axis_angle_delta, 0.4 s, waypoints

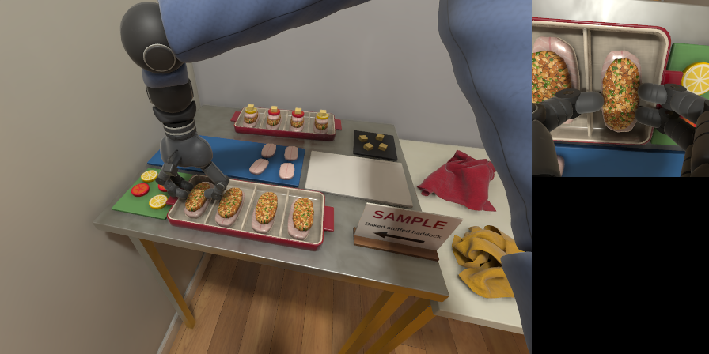R 572 147 37, -1 0 -100, 24 97 0, 36, tips 0 -30 159, 15 28 160, -15 29 160. Base. Head -2 41. Camera 140 -5 475, 75 -3 -66, -4 -100 0

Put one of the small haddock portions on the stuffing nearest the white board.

position: 0.0 0.0 0.9; gripper: 4.9; thumb: 0.0 -0.6 0.1; index: 0.0 0.7 0.1; middle: 0.0 0.7 0.1
base: 0.0 0.0 0.0
